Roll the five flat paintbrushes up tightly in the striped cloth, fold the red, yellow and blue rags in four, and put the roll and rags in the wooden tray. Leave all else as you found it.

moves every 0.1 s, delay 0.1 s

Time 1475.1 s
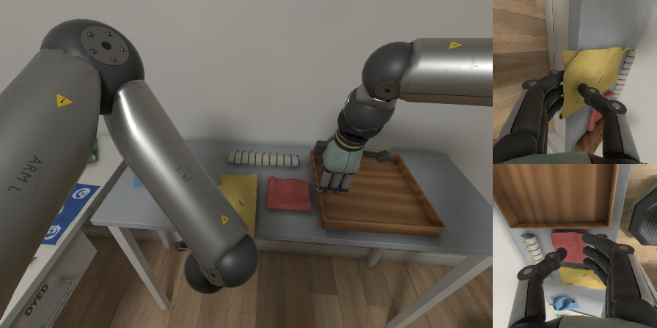C541 R551605359497596526492526404025t500478645i523520647m500520647r477520647e608517293 L492635339506570571505428570007t500513645i523488647m500488647r477489646e460524319

hold
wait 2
Lt500488495m500508497
hold
Lt500489496m500508497
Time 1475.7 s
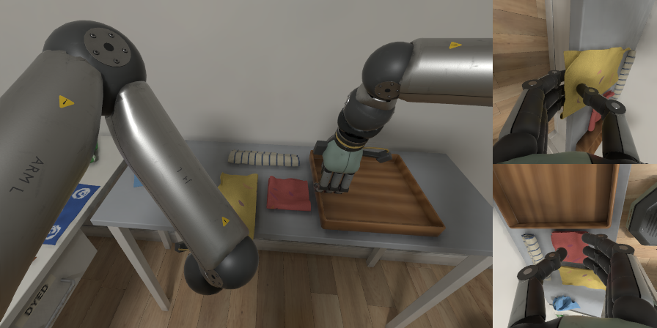C541 R551605359497596526492526404025t500478645i523520647m500520647r477520647e608517293 L492635338506570572505428570000t500509643i523488647m500491645r477489646e460525319

Lt500491496m500508497
Lm500508497
hold
hold
hold
hold
hold
hold
hold
hold
hold
Lm500508497
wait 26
Lm500508497
hold
hold
hold
hold
hold
hold
hold
hold
hold
hold
hold
hold
L500497500499500500500
L500493501498500500500
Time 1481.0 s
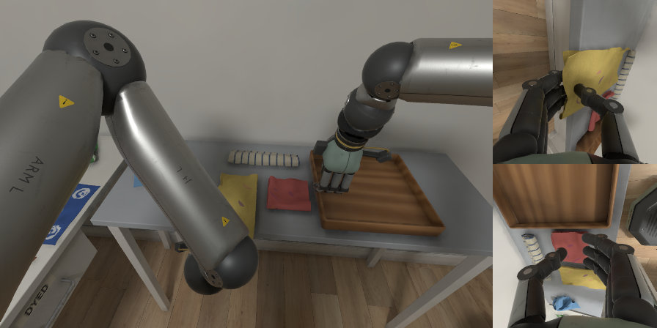C541 R551605359497596526492526404025t500478645i523520647m500520647r477520647e608517293 L492635338506570572505428569000t500507643i523488647m500490646r477489646e460525319

L500487501496500500500m500508497
L499481502494500501500
L500477505491500501500
L500475507490500501500
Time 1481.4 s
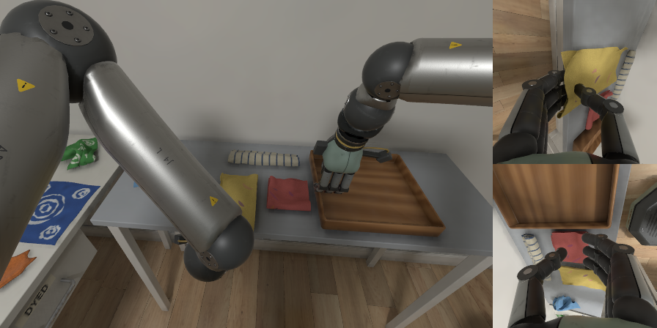C541 R551605359497596526492526404025t500478645i523520647m500520647r477520647e608517293 L492630339505574567505432574000t500507643i523488647m500490646r477489646e451519318

L501475510489500501500m500508497
L502477513488500501500
L502477516487500501500
L502479518487500501500
